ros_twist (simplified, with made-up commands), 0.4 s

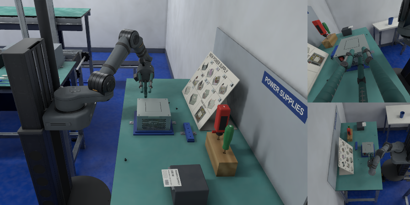R 427 89 113, 0 -97 -26, -87 -12 48, 30. Base. Camera 400 -1067 688, 5 87 -48, 100 -4 3

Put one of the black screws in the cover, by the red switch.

twist: {linear: {x: 0.046, y: -0.005, z: 0.074}, angular: {x: 0.30, y: -0.11, z: -0.11}}
gripper: {position: 0.007}
cmd_vel: {linear: {x: 0.000, y: 0.000}, angular: {z: 0.000}}
